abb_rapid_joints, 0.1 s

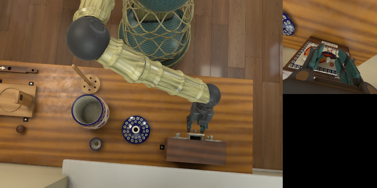R joints 122 10 51 105 -94 -55 102, 754 81 148, 43 -6 -90, 14 99 0, 46. Torso joints 601. Base. Camera 793 -162 1291, -17 2 -99, 7 100 0
MoveAbsJ [122.1,9.9,51.0,105.4,-93.6,-55.1,101.8], vmax, fine, tool0;
g_MoveTo 45.7;
Set_torso [600.7];
Set_base [0.0,0.0,0.0];

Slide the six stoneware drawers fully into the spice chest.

g_MoveTo 37.8;
